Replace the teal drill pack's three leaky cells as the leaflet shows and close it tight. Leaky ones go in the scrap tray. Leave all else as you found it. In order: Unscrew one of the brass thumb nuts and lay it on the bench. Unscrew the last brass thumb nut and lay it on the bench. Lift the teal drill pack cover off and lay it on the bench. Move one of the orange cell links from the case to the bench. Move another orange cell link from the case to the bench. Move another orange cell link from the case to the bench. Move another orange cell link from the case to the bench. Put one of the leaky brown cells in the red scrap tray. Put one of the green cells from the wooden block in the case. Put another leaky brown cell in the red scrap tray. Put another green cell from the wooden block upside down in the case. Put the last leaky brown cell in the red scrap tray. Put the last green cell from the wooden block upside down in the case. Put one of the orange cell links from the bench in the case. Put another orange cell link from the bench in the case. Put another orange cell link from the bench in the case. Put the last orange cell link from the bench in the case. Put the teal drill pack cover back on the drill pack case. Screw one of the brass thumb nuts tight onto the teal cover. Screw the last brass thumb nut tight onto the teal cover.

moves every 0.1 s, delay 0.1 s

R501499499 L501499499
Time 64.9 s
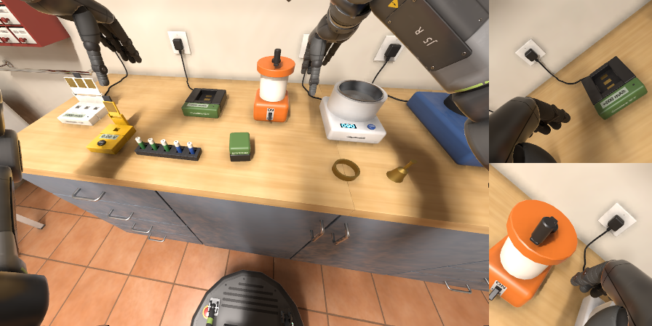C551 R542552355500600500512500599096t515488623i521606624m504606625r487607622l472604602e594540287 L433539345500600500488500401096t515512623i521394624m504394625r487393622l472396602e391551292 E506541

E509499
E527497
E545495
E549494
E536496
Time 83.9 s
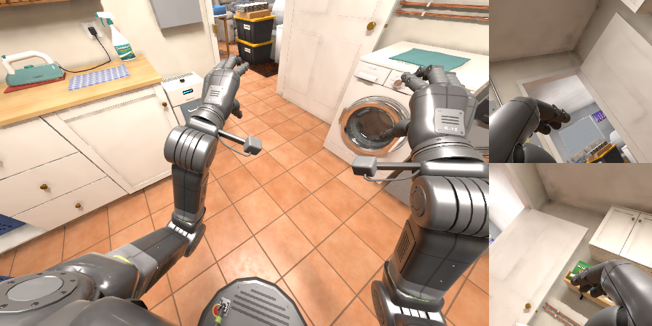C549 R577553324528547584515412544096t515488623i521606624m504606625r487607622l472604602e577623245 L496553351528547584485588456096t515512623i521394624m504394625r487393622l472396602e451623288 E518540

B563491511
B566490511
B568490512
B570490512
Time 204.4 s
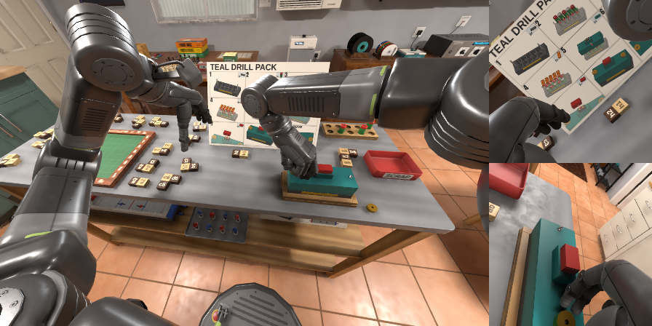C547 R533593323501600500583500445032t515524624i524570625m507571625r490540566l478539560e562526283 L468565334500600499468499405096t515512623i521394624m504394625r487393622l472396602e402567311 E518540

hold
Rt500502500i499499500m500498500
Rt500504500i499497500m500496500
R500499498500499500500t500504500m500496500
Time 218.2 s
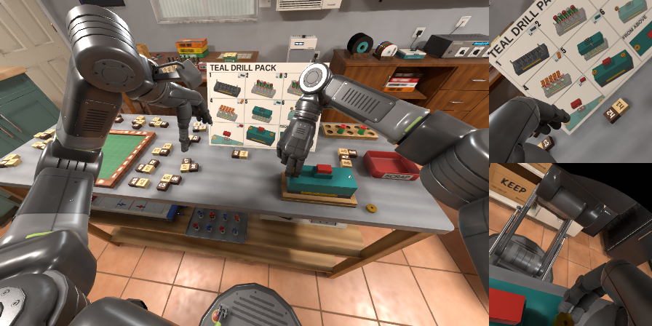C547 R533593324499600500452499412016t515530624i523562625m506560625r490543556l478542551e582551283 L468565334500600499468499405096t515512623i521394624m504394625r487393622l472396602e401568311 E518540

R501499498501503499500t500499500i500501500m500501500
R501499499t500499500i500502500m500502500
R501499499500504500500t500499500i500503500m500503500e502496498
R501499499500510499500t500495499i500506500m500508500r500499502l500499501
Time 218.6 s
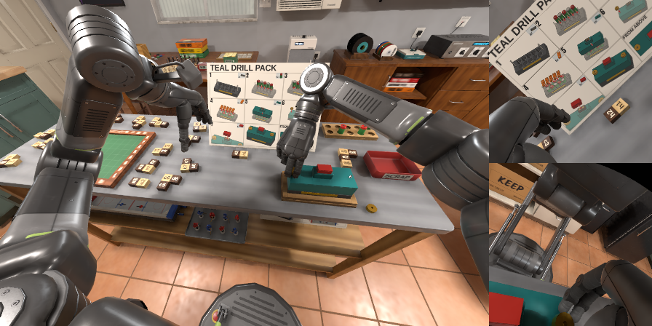C547 R533593324499600500449500414021t515527625i523563625m506562625r490543556l478542551e583551283 L468565334500600499468499405096t515512623i521394624m504394625r487393622l472396602e401568311 E518540

R501499499500520499500t500494499i500506500r500498504l500499504
R501499499500536500500t500497500m500506500r501497505l501498506
R502499499500551501500r500499506e545501477
R502499499500560501500r500500503l500500502
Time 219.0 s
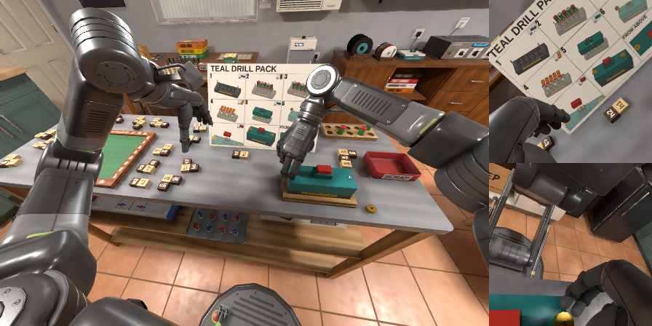C547 R533593324500600500425500434033t515522624i523570625m506570625r490540560l478540555e593551278 L468566334500600499468499405096t515512623i521394624m504394625r487393622l472396602e402568311 E518540

R502499498501562500500t500501500r500500502l500500502
R500498498501562500500r500500502e542485465
R500497498501561501500e533472466
R500498499501555502500r500500502l501500502e521465472
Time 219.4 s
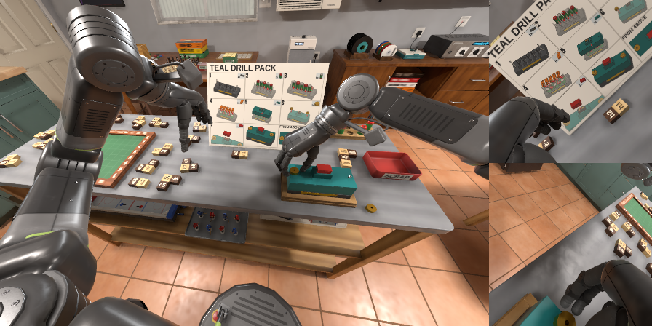C547 R533593324501600500400501498033t515523624i523570625m506571625r490540563l478539558e606548269 L468565334500600499468499405096t515512623i521394624m504394625r487393622l472396602e401568311 E518540

R500498499501549501500r500500502
R500499499500545501500
R500498499500543501500e493458489
R500499499500542501500
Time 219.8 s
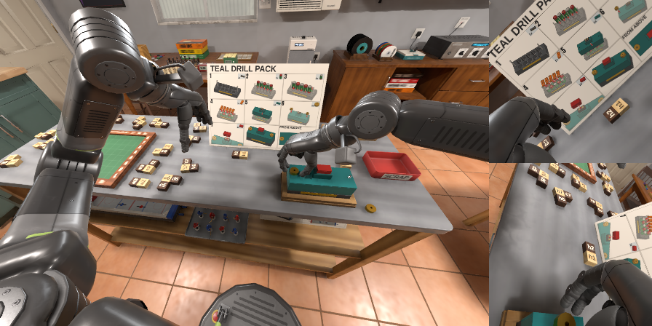C547 R533593324500600500425500566033t515523624i523570625m506571625r490540566l479539560e610531259 L468566335500600499468499405096t515512623i521394624m504394625r487393622l472396602e401568311 E518540

R500499498500542500500e487476501
R500499498500545500500e490501511
R500499499501550500500e485507519
R500499500501555500500
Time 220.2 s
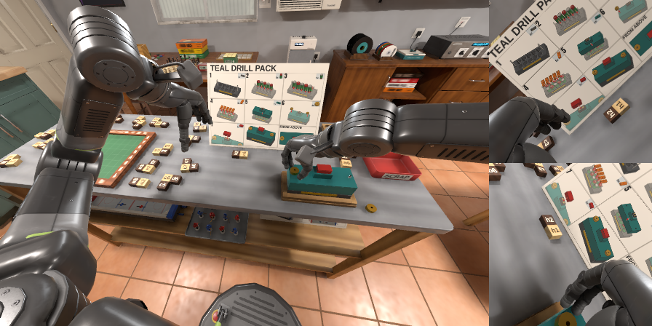C547 R533593324500600499471501596033t515523624i523570625m506571625r490540566l479539560e606527262 L468566335500600499468499405096t515512623i521394624m504394625r487393622l472396602e401568311 E518540

R500498500500559500500
R500498499500561500500e450487529
R500498499500563499500
R501499499500562499500e445493526
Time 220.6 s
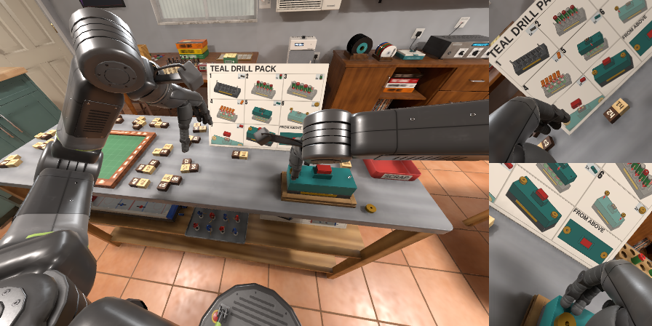C547 R533593324499600500535500594033t515523624i523570625m506571625r490540566l479539560e595524269 L468566335500600499468499405096t515512623i521394624m504394625r487393622l472396602e401568311 E518540

R501499498499562500500e448495521
R501499498499563500500
R500499498499563500500
R499499498499562500500e471528520
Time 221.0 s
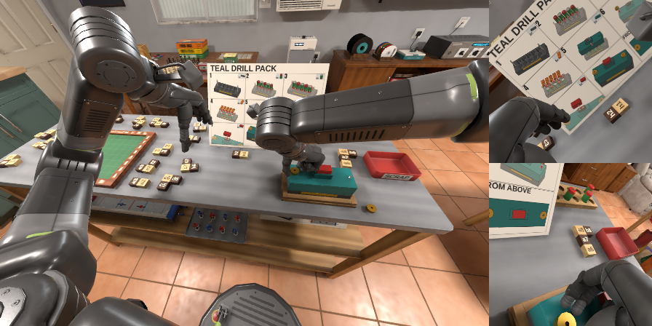C547 R533593324499600501595500530033t515523624i523570625m506571625r490540566l479539560e573523280 L468566334500600499468499405096t515512623i521394624m504394625r487393622l472396602e402568311 E518540

R500500498499561500500
R501500498499552500500e481521512
R501500498499541500500e477496502
R500499498500525500500e480482496
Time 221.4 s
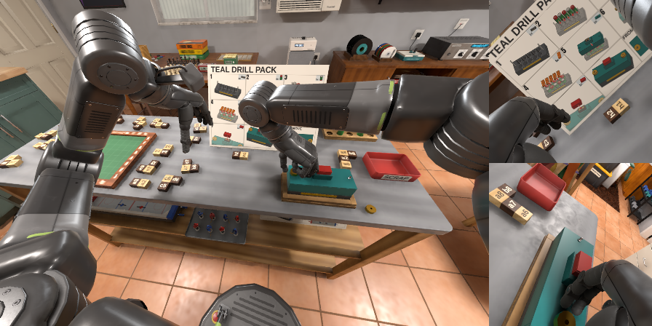C547 R533594324500600500593500464033t515523624i523570625m506571625r490540566l479539560e567532284 L469566335500600499468499405096t515512623i521394624m504394625r487393622l472396602e402568311 E518540

R500497499
hold
hold
hold
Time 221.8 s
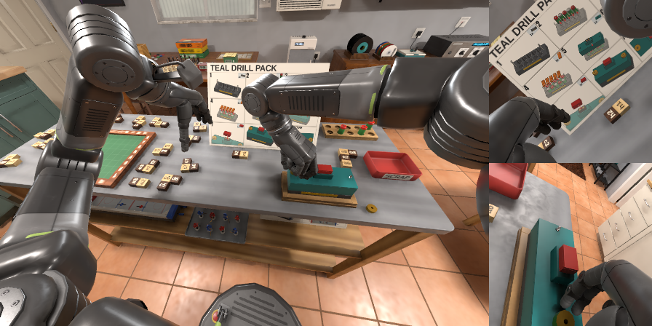C547 R533593324500600500583500444033t515523624i523570625m506571625r490540566l479539560e562526283 L469565334500600500468500405096t515512623i521394624m504394625r487393622l472396602e402568311 E518540

hold
Rt500501500m500499500
R501499498500499500500t500505500i500496500m500496500e502505502
R501499498500498500500e503506502
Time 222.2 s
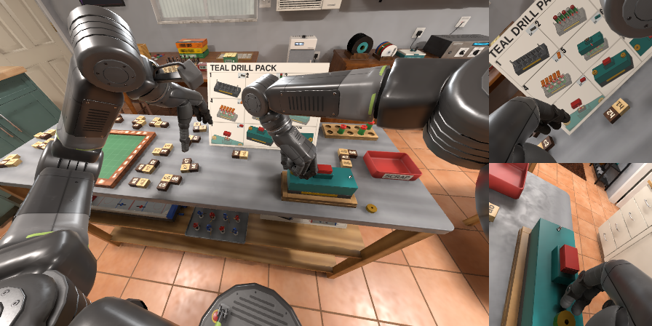C547 R533593324500600500583500445033t515523624i523570625m506570625r490540566l479539560e562526283 L469566334500600499468499405096t515512623i521394624m504394625r487393622l472396602e402568311 E518540

R501499499500497500500t500504500i500496500m500496500e505508502
Rt500504500i500496500m501496500e504508502
R501499499500497500500t500504500i500496500m501496500
R501500498500492500500t500504500i500496500m500496500e506507502
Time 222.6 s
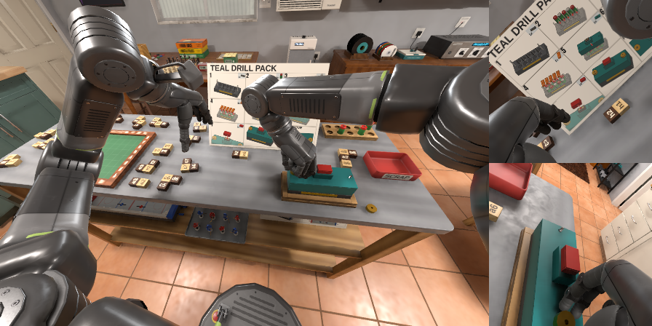C547 R533593324500600500585500447022t515528624i523565625m506565625r490540566l479539560e564529284 L469566334500600499468499405096t515512623i521394624m504394625r487393622l472396602e402568311 E518540

R501499498500483500500t499500500i500501500m499500500e509509501
R501500499500469500500t500506498i500498499m500498499r500500499l500500499e515509500
R501500499501457500500t501513496i499494498m500495498r500500497l500500497e517495495
R500499499501449500500t502517495i499492498m500493497e512472487
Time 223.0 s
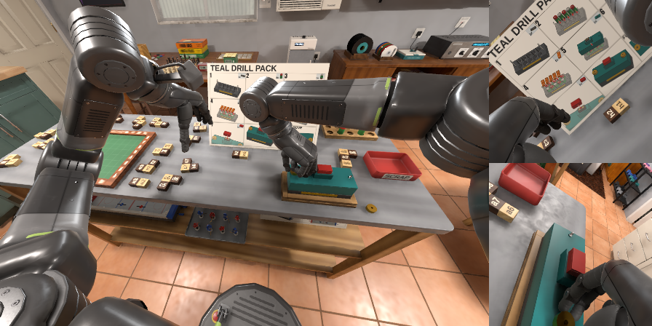C547 R533593324500600500594500465019t515529624i524564625m506563625r490540566l479539559e567531284 L469566334500600499468499405096t515512623i521394624m504394625r487393622l472396602e402568311 E518540

R501498499501448500500i499492498r500500497l501500497e514464482
R501498499500447500500m500493497r500500497l501501498
R501498499500447500500t501515495i499492497l501501498e536493485
R501498500500447500500r500500497l500500498
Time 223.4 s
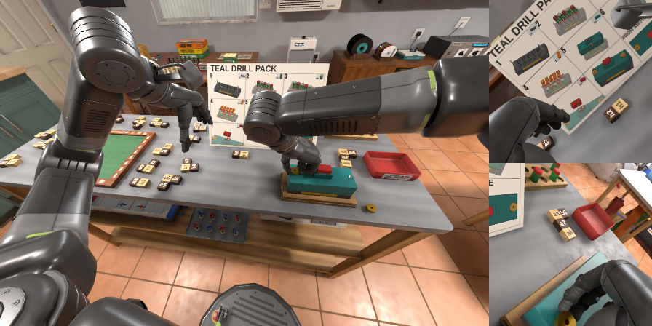C547 R533593324500600500592500539016t516532624i524563625m506562624r490540561l479540556e578522277 L469566334500600499468499405096t515512623i521394624m504394625r487393622l472396602e402568311 E518540

R501498500500448500500l500500498
R500498499500448500500i498493498r500501497l500500498e542503480
R500498499500447500500
R500498499501447501500m500494498r500501498l500501498e543511476
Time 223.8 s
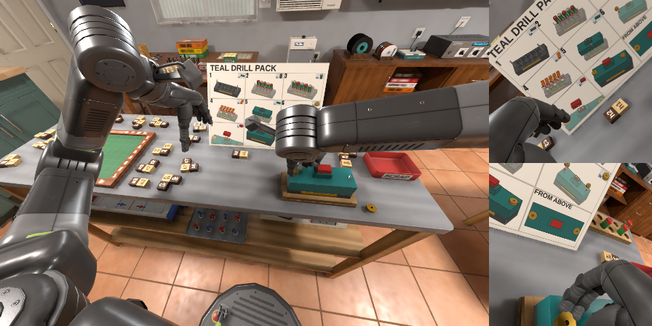C547 R533593324500600500547500588016t516531624i524563625m506562624r490541558l479540553e593523270 L468565334500600499468499405096t515512623i521394624m504394625r487393622l472396602e401568311 E518540

R500498499500447501500
R500499499500447501500e536515477
R500499499500448500500r499501499l500501499
R500498499501450500500
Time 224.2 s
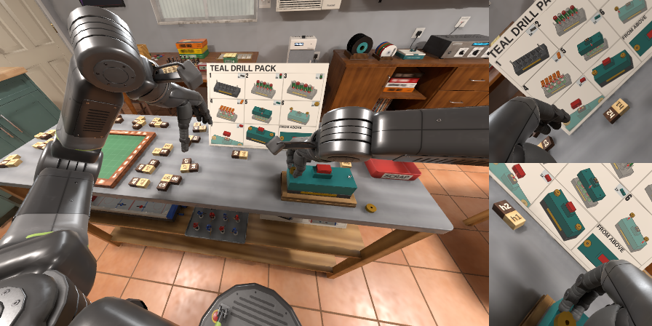C547 R533593324500600499489501599017t516531624i523563625m506562625r490541557l478541551e604527263 L468566335500600499468499405096t515512623i521394624m504394625r487393622l472396602e401568311 E518540

R500498499501453501500
R500499499501455501500
R500499499500457501500e505524504
R499499499500456500500
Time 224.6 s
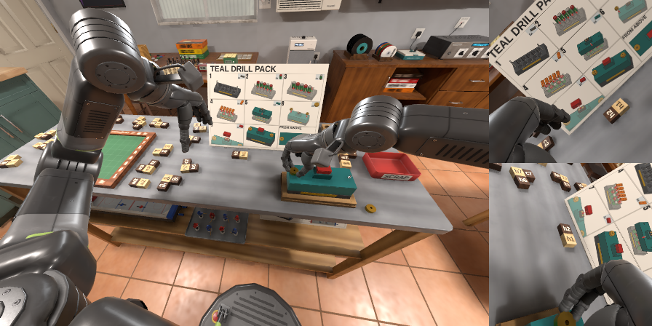C547 R533593324500600500428500570016t516531624i523563625m506562625r490542556l478542551e612538260 L468566335500600499468499405096t515512623i521394624m504394625r487393622l472396602e401568311 E518540

R499499499500453500500
R499499499501450500500e485529522
R499499499500447500500t499516495r500501500
R499498499500447500500
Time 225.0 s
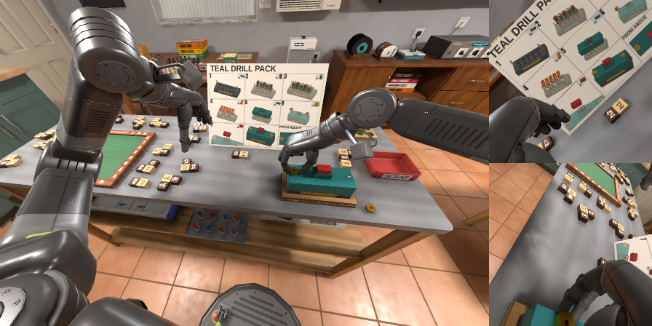C547 R533593324500600500401500516016t517531624i523563625m506562625r490542556l478542551e607548267 L468566335500600499468499405096t515512623i521394624m504394625r487393622l472396602e401568311 E518540

R499499499500446500500e462512532
R499499498500446500500
R499499498500446499500
R499498498500449499500e453498525
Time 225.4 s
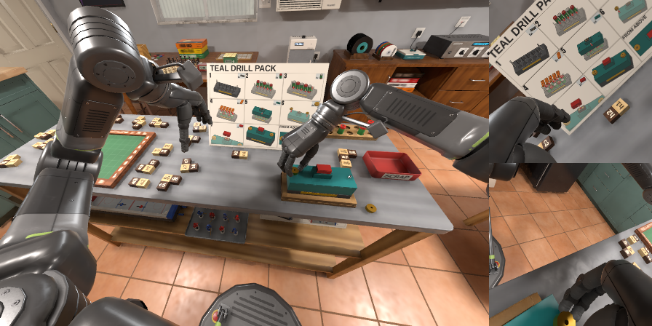C547 R533593324499600500409499458016t516531624i523563625m506562625r490543556l478542551e598551275 L468565334500600499468499405096t515512623i521394624m504394625r487393622l472396602e401568311 E518540

R499499498500457499500
R500498498500467499500
R500499498500481498500
hold
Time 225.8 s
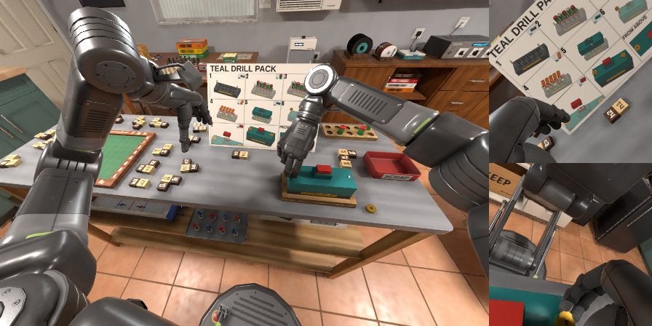C547 R533593324498600500449499414016t516531624i523563625m506561625r490543556l478542551e582551283 L468566334500600499468499405096t515512623i521394624m504394625r487393622l472396602e401568311 E518540

hold
R501499498500500500500t498515495i499492498
hold
hold
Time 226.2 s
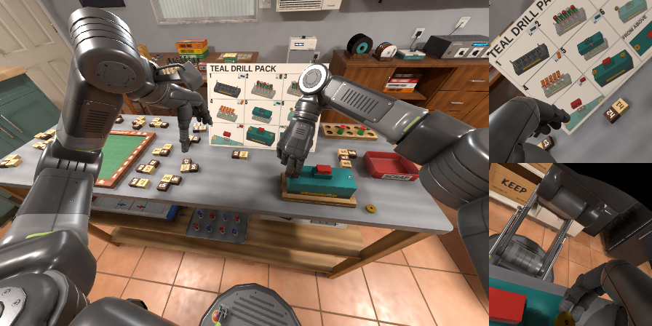C547 R533593324499600500452499412016t516531624i523563625m506561625r490543556l478542551e582551284 L468566334500600499468499405096t515512623i521394624m504394625r487393622l472396602e401568311 E518540

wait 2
R500499498t498509498i500496499m500497499
R500499498501501498500t500501500i500499500m500499500
R500499498501502498500t500499500i500501500m500501500
Rt500499500i499502500m500502500
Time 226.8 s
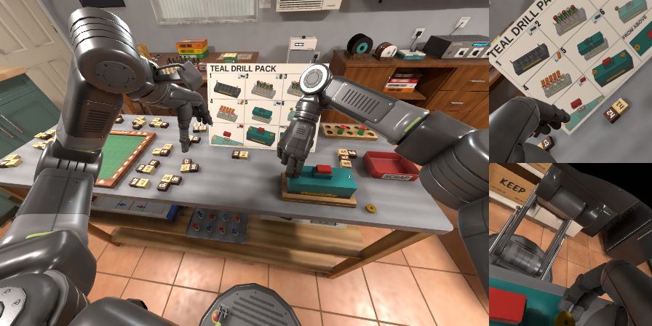C547 R533593324499600500451499413018t516529624i524563625m506562625r490543556l478542551e582551283 L468566334500600499468499405096t515512623i521394624m504394625r487393622l472396602e401568311 E518540

R501499498500502499500t499499500i500503500m500503500
R501499498500504499500t500498500i500503500m500503500
R501499498500511499500t499495499i500504500m500506500r500498502l500499501
R501499499500520500500i500504500r500499504l501498505
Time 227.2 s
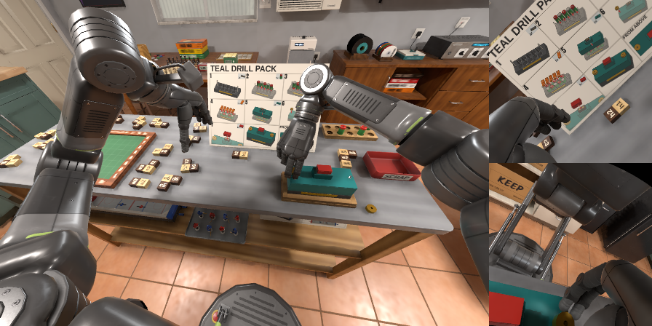C547 R533593324500600500449500414023t516527625i524566625m506565625r490543556l478542551e583551283 L468566334500600499468499405096t515512623i521394624m504394625r487393622l472396602e401568311 E518540

R501499499500536500500t499497500m500504500r500497505l500498504e531501485
R502499499500550500500r500499506l501498504
R502499498500559500500l501498503e550496470
R501499498500562501500r500501503l501499503
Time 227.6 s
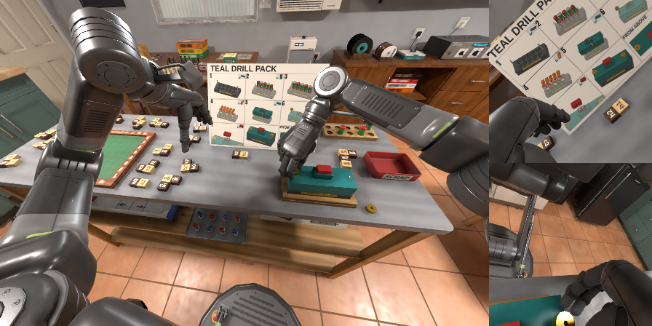C547 R533593324501600500419501442032t515523624i524570625m506570625r490540562l478540555e593551278 L469566334500600499468499405096t515512623i521394624m504394625r487393622l472396602e401568311 E518540

R500498498501563501500r500500502e543486465
R500498499501561501500r500500502
R500498499501556501500l500500501e523466471
R500498498501549501500
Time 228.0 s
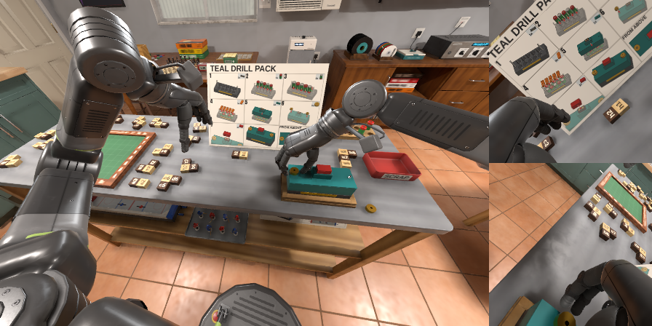C547 R533593324501600500402501518032t515523624i524570625m506570625r490540565l479538558e609547266 L468566334500600499468499405096t515512623i521394624m504394625r487393622l472396602e401568311 E518540

R500498499501545501500l500501501e503457484
R500499499500543501500
R500499499500542500500
R500499498500542500500e489480502
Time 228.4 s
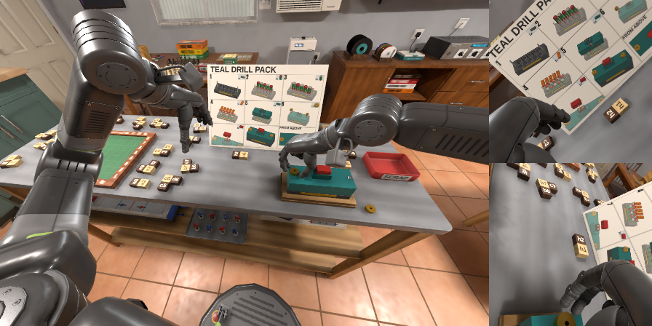C547 R533594325500600500429500571032t515523624i524570625m506570625r490540566l478539559e611533259 L468566335500600499468499405096t515512623i521394624m504394625r487393622l472396602e401569311 E518540

R500499498500546500500e490501511
R500499499500550500500e486509519
R501498500501555500500
R500497500501558500500e460487527
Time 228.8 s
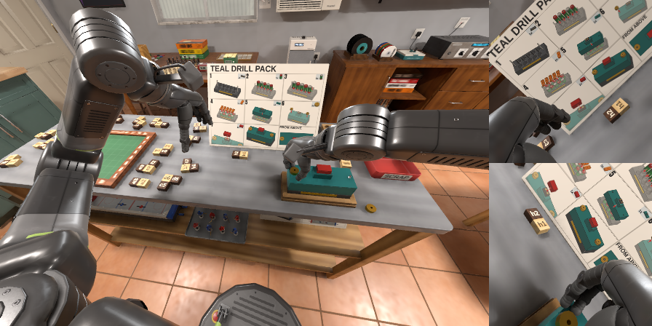C547 R533593324500600499480501598032t515523624i524570625m506570625r490540566l479539559e607529262 L468566335500600499468499405096t515512623i521394624m504394625r487393622l472396602e401568311 E518540

R500498499500561500500
R500499499500563500500
R500499499499563499500e446491526
R500499498499562499500e445492522
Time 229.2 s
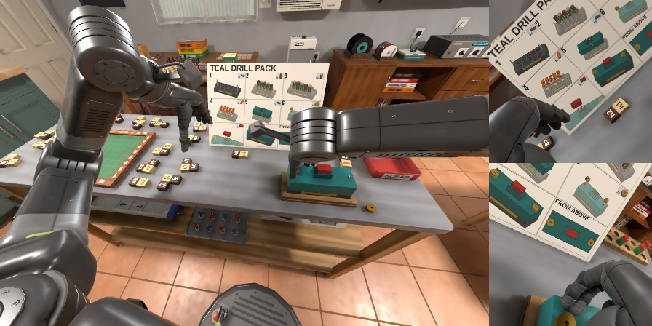C547 R533593324499600501561500579032t515523624i524570625m506570625r490540566l479539559e587525275 L468565334500600499468499405096t515512623i521394624m504394625r487393622l472396602e401568311 E518540

R501499498499562499500
R501499498499562500500e456504516
R500500498500562500500e468522518
R500499499500561500500
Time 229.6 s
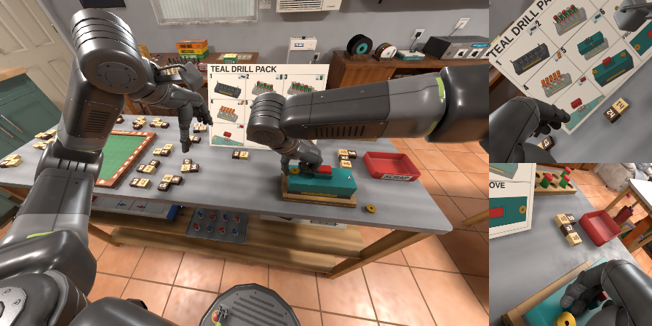C547 R533593324500600500599500510032t515523624i524570625m506570625r490540566l479539559e571526281 L469566335500600499468499405096t515512623i521394624m504394625r487393622l472396602e402568311 E518540

R500500498499553500500e481522512
R501499498499541500500e477495502
R501499498500524500500e481482496
R501497499501511500500
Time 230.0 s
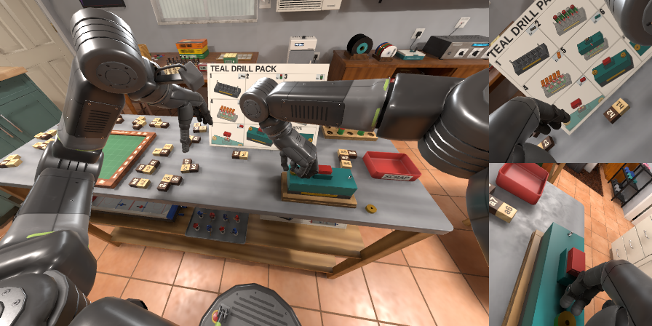C547 R533594324500600500588500453032t515523624i524570625m506570625r490540566l479539559e565531284 L469566334500600499468499405096t515512623i521394624m504394625r487393622l472396602e401568311 E518540

hold
R501498499
hold
Rt500504500i500496500m500496500
